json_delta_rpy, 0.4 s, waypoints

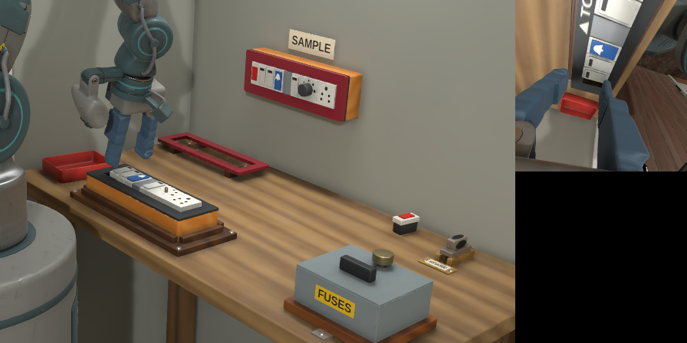R 292 304 88, -13 26 -96, -91 -40 1, 52. Camera -10 -1122 581, 35 88 -33, 93 -35 7

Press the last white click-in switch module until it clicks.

{"arm": {"position": {"x": 15.5, "y": 8.9, "z": -11.1}, "rotation": {"roll": -15.8, "pitch": -6.9, "yaw": 0.7}}}
